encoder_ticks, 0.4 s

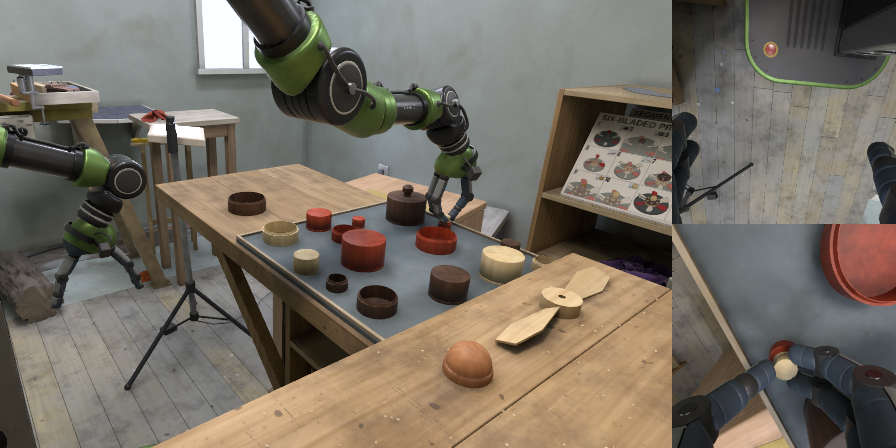R joints -12 39 47 -21 -53 -143, 735 -111 841, -2 3 -100, -96 29 3, 7, tips 0 -14 145, 12 12 146, -12 9 146. L joints 1 -40 109 0 -108 -1, 101 221 699, 0 0 -100, -100 0 0, 126, tips 0 75 145, 12 -74 147, -12 -74 147. Torso joints 653. Base. Camera -68 -714 1196, 59 72 -37, 78 -62 4
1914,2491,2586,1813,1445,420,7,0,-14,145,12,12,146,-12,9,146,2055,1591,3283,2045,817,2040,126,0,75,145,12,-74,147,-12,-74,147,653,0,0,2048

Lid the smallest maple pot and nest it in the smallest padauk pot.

1916,2490,2587,1819,1448,408,16,0,-19,144,12,17,146,-12,14,146,2055,1591,3283,2045,816,2040,126,0,75,145,12,-74,147,-12,-74,147,653,0,0,2048
